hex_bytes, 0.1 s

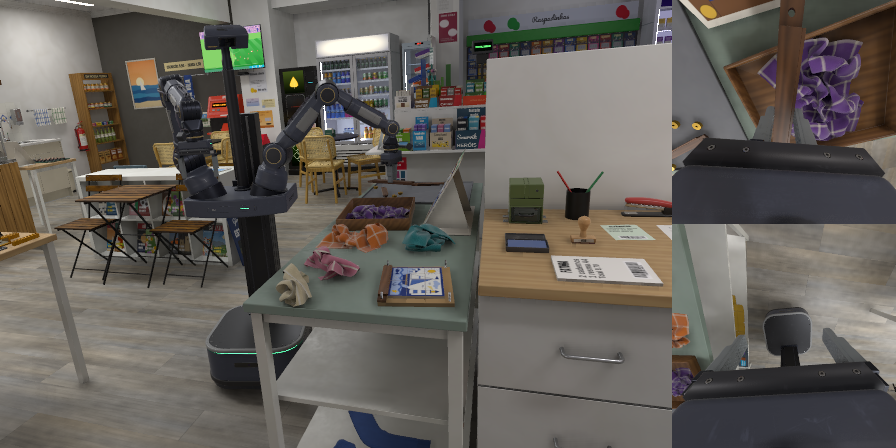R -512 271 1667, 0 100 0, -99 0 11, 110. L 219 418 2042, 0 100 0, -59 0 -81, 27. Base. Camera 576, -2 28 96, 100 8 0

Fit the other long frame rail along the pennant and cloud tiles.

8078058038008008000007FF8077FD800800800D4198C77A828
